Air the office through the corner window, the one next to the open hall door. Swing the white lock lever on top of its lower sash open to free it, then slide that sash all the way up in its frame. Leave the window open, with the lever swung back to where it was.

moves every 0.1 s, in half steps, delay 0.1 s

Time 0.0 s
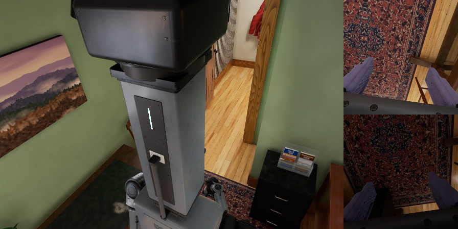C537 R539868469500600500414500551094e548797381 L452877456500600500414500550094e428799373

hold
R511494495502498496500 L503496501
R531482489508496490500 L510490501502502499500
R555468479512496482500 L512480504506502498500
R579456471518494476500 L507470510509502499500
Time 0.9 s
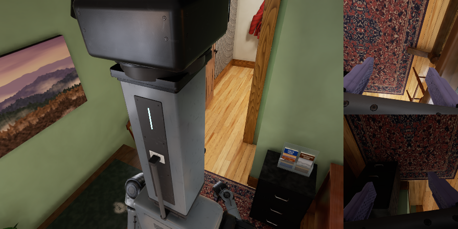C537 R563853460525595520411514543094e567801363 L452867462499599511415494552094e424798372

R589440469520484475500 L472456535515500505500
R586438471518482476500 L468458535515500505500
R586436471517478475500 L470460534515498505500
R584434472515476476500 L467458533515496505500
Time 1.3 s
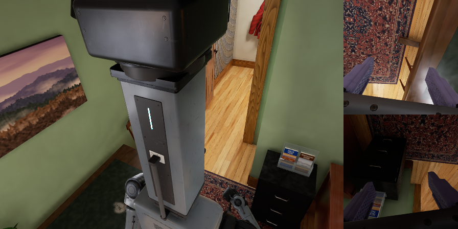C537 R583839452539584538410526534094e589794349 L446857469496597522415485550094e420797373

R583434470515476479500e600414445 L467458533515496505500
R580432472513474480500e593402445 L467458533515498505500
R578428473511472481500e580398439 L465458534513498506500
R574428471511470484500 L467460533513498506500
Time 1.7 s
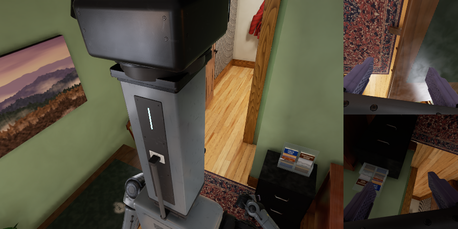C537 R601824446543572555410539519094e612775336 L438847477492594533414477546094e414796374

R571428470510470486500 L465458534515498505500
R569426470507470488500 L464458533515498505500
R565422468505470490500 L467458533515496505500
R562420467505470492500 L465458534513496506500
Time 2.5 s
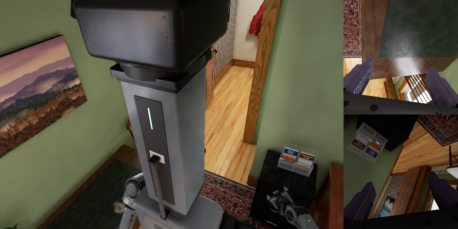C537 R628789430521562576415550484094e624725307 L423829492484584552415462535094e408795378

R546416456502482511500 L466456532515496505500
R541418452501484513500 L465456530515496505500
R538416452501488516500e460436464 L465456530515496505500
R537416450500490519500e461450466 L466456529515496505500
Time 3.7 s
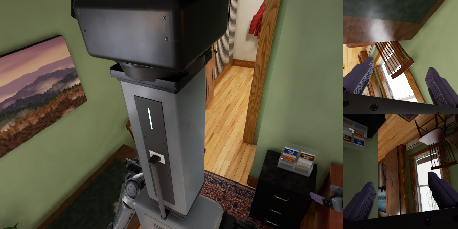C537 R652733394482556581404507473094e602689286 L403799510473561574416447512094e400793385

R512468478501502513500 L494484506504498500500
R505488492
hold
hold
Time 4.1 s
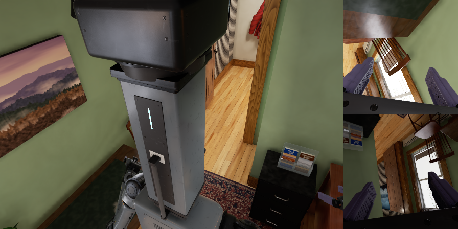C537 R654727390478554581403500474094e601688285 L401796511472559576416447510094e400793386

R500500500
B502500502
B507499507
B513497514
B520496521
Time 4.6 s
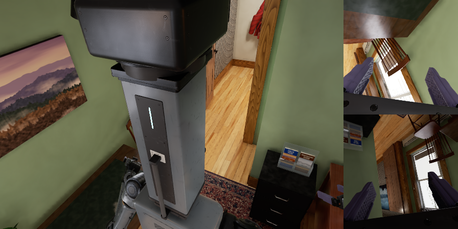C537 R655728392478554581404500474094e602688287 L401796511471559575416447509094e400793386

B526495528
B533494534
B538493540
B544492546
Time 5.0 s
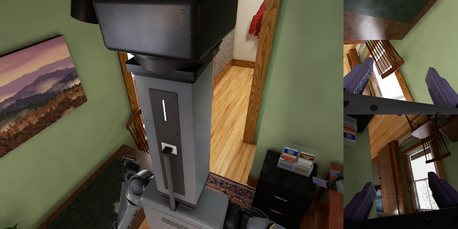C537 R659728415471554579406500466094e615688306 L396797512465559573415447502094e406793388

B549491552
B553491556
B557491560
B561490564
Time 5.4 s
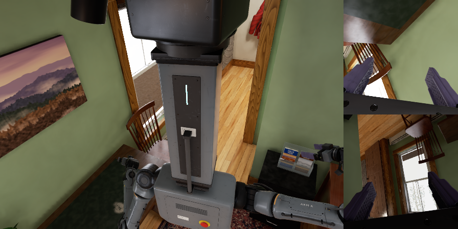C537 R663727452461554574412500453094e637688343 L389797513456559567416447491094e418793392

B563490567
B566490570
B568490572
B569490573
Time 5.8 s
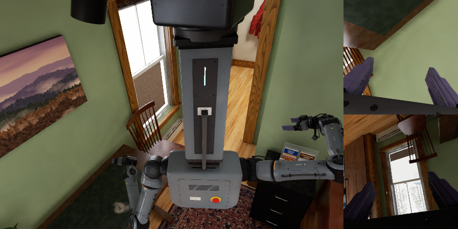C537 R657727515445554563425500434094e655688398 L377797512441559555420447472094e431793399

B570490573
B570489573
B569489573
B567490572
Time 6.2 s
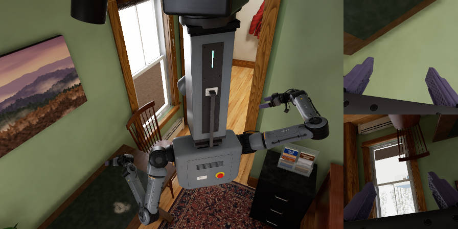C537 R637727575432554549442500419094e662688460 L365796509430559541429447454094e443793411

B566491569
B563490566
B560490563
B556491559
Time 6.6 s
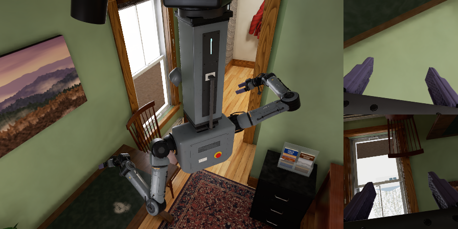C537 R610727621424554535458500409094e655688520 L355796503424559527439447441094e452793424

B551492555
B547492550
B542493544
B536493539
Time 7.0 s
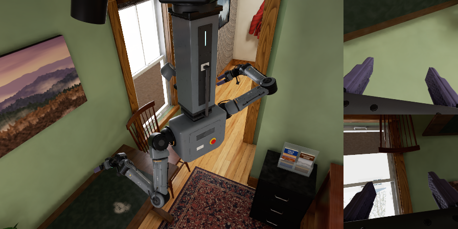C537 R574727662418554519477500403094e640688565 L347796496420559511452447430094e457793435

B530494533
B524495526
B518496519
B512498512
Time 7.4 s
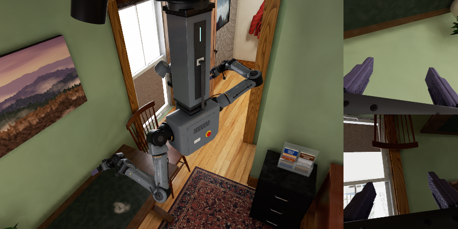C537 R551727680417554510487500401094e628688591 L344796492419559503459447426094e459793443

B505499505
B503498502
B506494503
B512490505
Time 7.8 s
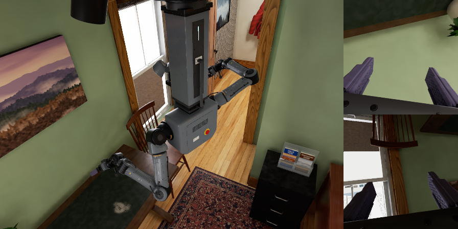C537 R546728684416554508490500401094e625688597 L343796490419559500461447425094e459793445

B518485508
B523481510
B528477512
B532473515
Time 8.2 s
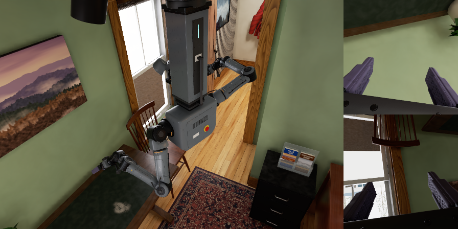C537 R543728694416554507492500400094e623688609 L344796496419559499463447424094e461793453

B536470517
B540467518
B544464519
B547461521
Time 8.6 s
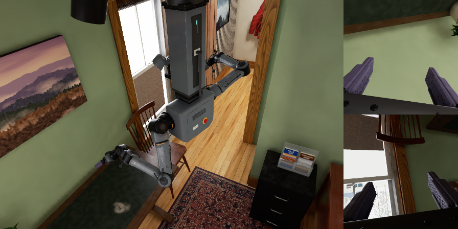C537 R534728716416554502497500400094e619688635 L345796509419559495466447422094e465793471

B550460523
B552458523
B553457524
B554456524
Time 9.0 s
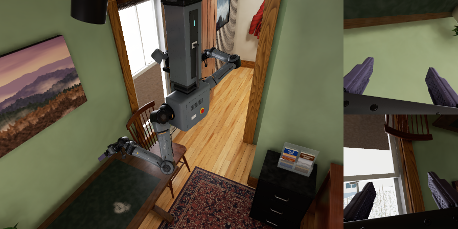C537 R520728746416554497504500400094e610688671 L346796526420559489472447420094e468793497

B554456524
B554456524
B554456524
B553457524
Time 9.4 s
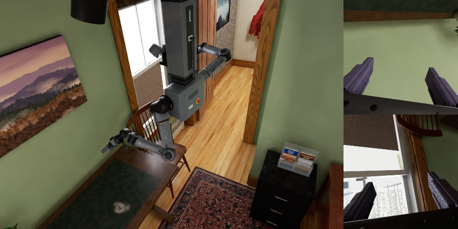C537 R502727777417554490511500401094e598688709 L346796545421559483478447418094e469793525

B551459523
B548461522
B545463520
B542465519
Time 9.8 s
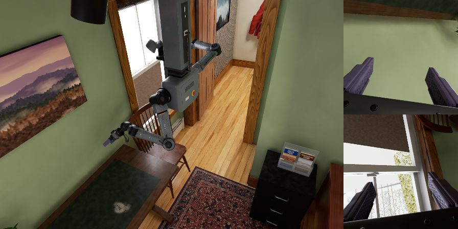C537 R486727803417554485518500402094e584688744 L344796560422559478483447417094e469793552

B538468517
B534472516
B530476514
B525479511
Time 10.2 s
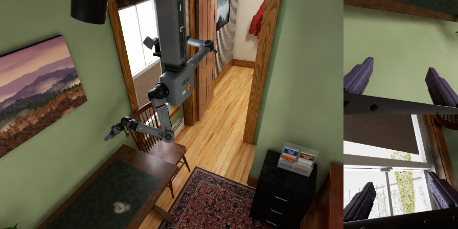C537 R468727827419554480524500403094e572688771 L342797576424559473489447416094e467793572

B520483509
B515488507
B509492504
B504496502
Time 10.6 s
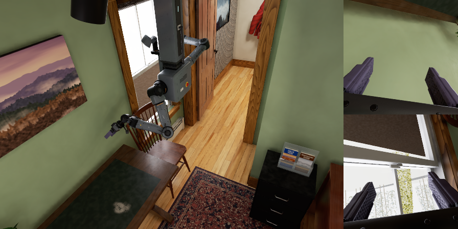C537 R459727837419554477527500404094e564688785 L340796583425559471491447416094e466793583

hold
hold
hold
hold
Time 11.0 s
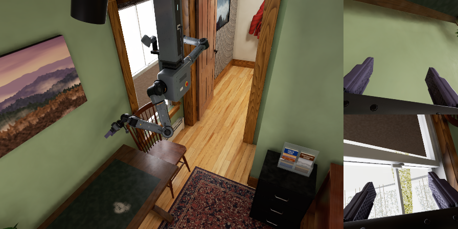C537 R458727838419554477527500404094e563688786 L340796584425559471492447416094e466793584

R479506497500496500500
R455514493498490501500
R433524489499484503500
R420528487499480503500
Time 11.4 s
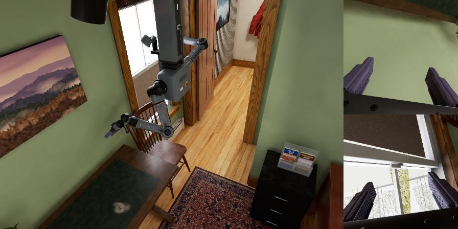C537 R453729838420554474531499405094e560690790 L340796584425559471492447416094e466793584

R424526489499482503500
R431524490499484503500
R437520491499486503500
R440520491498486501500
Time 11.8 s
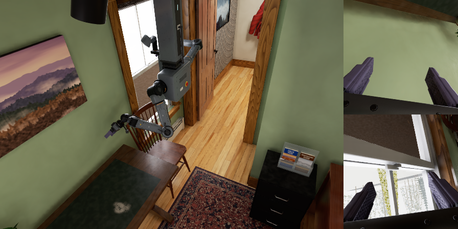C537 R436735836423552462544500410094e548694801 L340796584425559470492447416094e466793584

R442520492499486503500
R443522489499488503500e444492520
R446526480498490501500e450492515
R454528473498492501500
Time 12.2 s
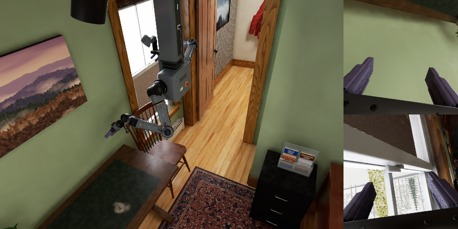C537 R423739834427551454553500415094e535694807 L340796584425559470492447416094e466793584

R469526470
R482522471
R497516473500502500500
R508510476500506500500
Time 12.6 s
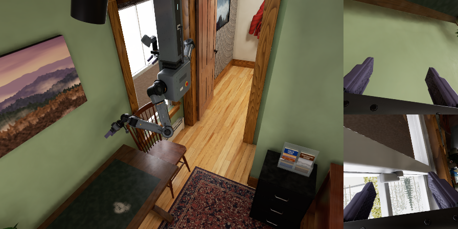C537 R416745827429550451557500418094e530695809 L340796584425559470492447416094e466793584

R515504483500512500500
R517502486500516500500
R520502483500518500500
R519502478499518498500
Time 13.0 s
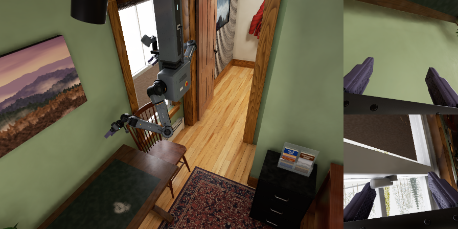C537 R417746824424550457549500413094e537699808 L340796584425559471492447416094e466793584

R515502476499516498500
R513502475499516498500
R511502474499518498500
R510502472499518498500
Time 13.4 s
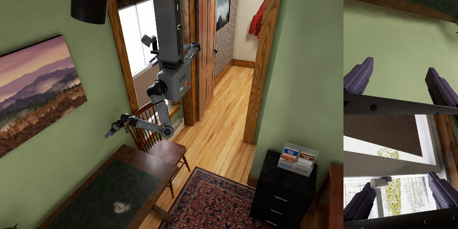C537 R419746820419550468537501407094e546702805 L340796584425559471492447416094e466793584

R508502471497516499500
R506502472497518499500
R506502465496516498500
R506502461496514498500
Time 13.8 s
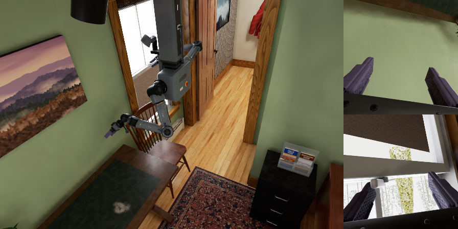C537 R419746817415549482522502403094e550698801 L340796584425559471492447415094e466793584

R505502463497510499500
R505502463497506499500
R503504465496504498500
R500504467496502498500
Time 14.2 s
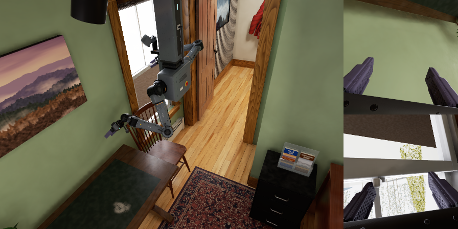C537 R419746814413549492510502401094e552696800 L340796584425559471492447416094e466793584

R498504463496500498500
R496504460
R493504457496494500500
R492504458496494500500
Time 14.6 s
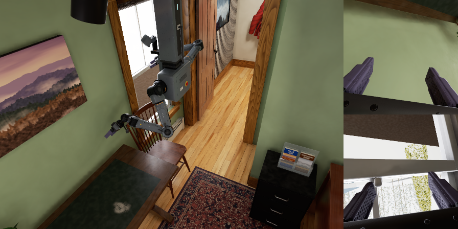C537 R418746812414550497505502400094e552696799 L340797584425559471491447416094e466793584

R493504464
hold
R494506466
hold
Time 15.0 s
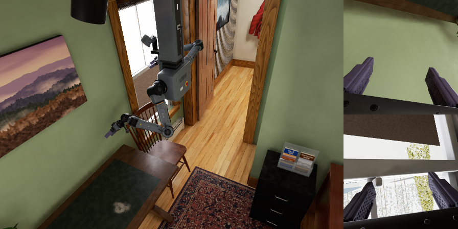C537 R418746811414550499502502400094e552696800 L340797585425559471491447415094e466793584

R499506469494488502460
R516508477494488502460
R541514490494488499460
R570526512496490498500
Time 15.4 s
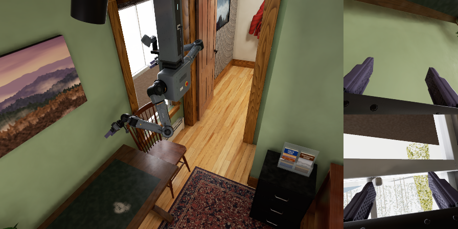C537 R419745810413549498504502400094e553695798 L340797584425559471492447416094e466793584

R579540534503496498460
R560562537512498500460
R537586528519496500471
R519602519522494498500
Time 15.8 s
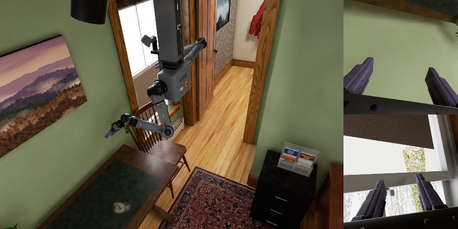C537 R433755815414551495509505401047e558688791 L340797584425559471492447416094e466793584

R509606513524494496500
R503606512525496498500
R505606511525496498500
R505606511525494498500
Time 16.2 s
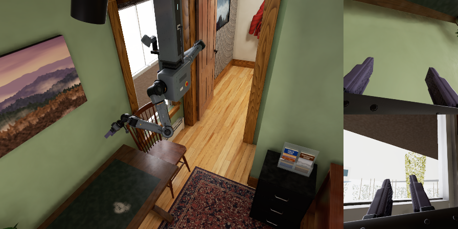C537 R436778819415553501513523404032e554697798 L340796584425559471492447416094e466793584

R502606511527494497500
R503606508527494497500
R502604506527496497500
R500604504528496496500
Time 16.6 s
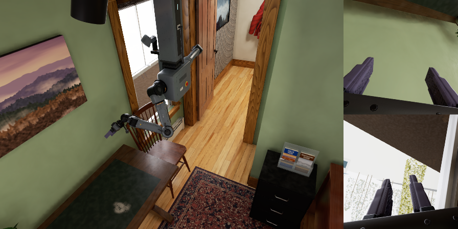C537 R437802821416554507519541411032e549711805 L340796584425559471492447416094e466793584

R498606501529494493500
R496606498529496493500
R494606494532496494500
R493604490533496493500
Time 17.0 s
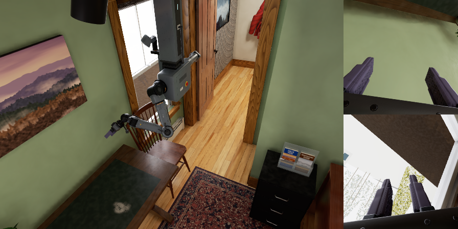C537 R437822821417555514524557421032e543730808 L340796584425559470492447416094e466793584

R493604490532496491500
R491604487532496491500
R489602483534496490500
R491602482534498490500
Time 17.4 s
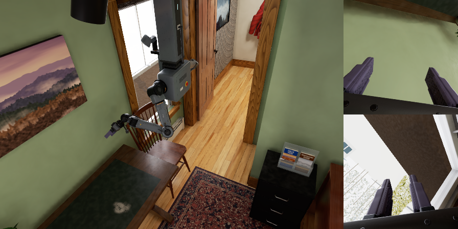C537 R435846819420555525530572438032e536752805 L340796584425559470492447416094e466793584

R489600483534498490500e452594459
R488600482534496490500
R486592485532496491500
R492574488523498492500
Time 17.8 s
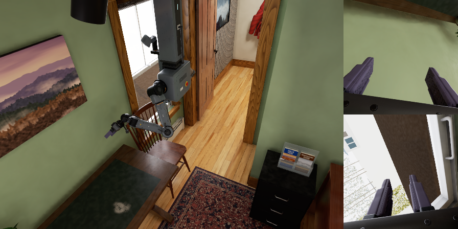C537 R432872815424552538539584463032e526773796 L340796584425559470492447416094e466793584

R496548493516500495500
R499520498508500497500
R499506498
hold
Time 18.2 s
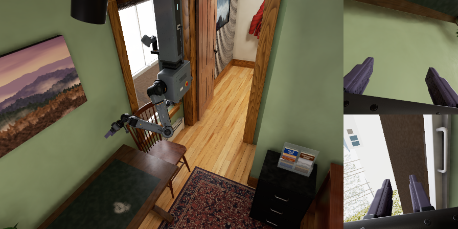C537 R431883813425550544543587474032e520783787 L340796584425559470492447416094e466793584

hold
hold
hold
R501504502 L500504500e499506503
R500514500e498514501 L500514500e499516503
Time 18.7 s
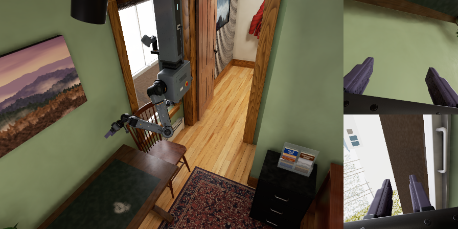C537 R431883813425550544543586474032e520783787 L340797584425559471492447416094e466793584

R500524500e498526501 L500526500e500528500
R500536500e500536500 L500536500e501534497
R500546500e497544495 L500546500e502532489
R501548497e496546493 L500548500e505530485
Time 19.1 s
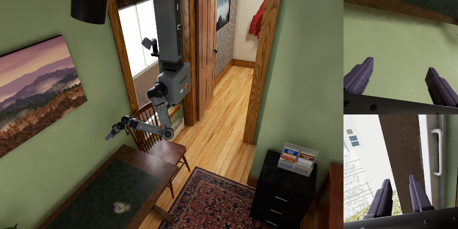C537 R431889813426550544543586474032e519789787 L340802584425559471492447416094e466798584

R501542497e498542497 L500542500e502534492
R501538502e500540500 L500538500e500538500
R499538503e499540498 L501538502e500538500
R500540500e497540499 L500540500e501536497
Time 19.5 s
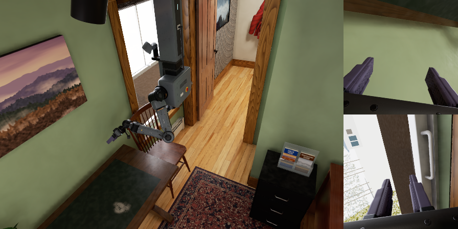C537 R431900813425550544543587474032e519799786 L340813584425559471492447416094e466806582

R501538497e498538501 L500538500e499540498
R500536500e501540502 L500538500e498542501
R499538503e500540500 L500538500e499542503
R500540500e499540498 L500538500e498540501
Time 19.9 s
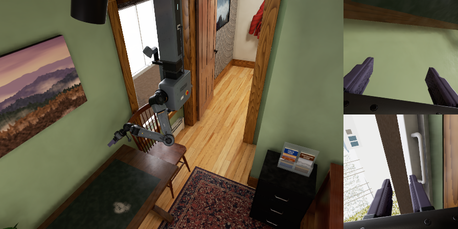C537 R431909813425550544543586474032e519807786 L340822584425559471491447416094e467814581

R500538500e500540500 L500538500e498540501
R500538500e500540500 L500538500e498540501
R501540502e499540498 L500540500e500540500
R500538500e500540500 L500538500e500540500
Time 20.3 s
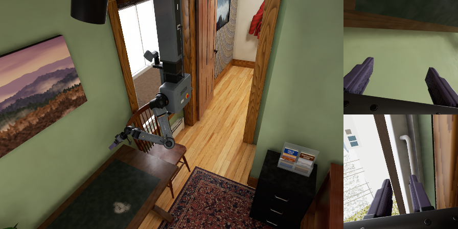C537 R431918813425550544543586474032e519816786 L340831584425559471492447416094e466823582

R500536500e501538502 L500536500e498542504
R500528500e504532507 L500530500e494548513
R500518500e503522508 L500520500e494542516
Le497520509
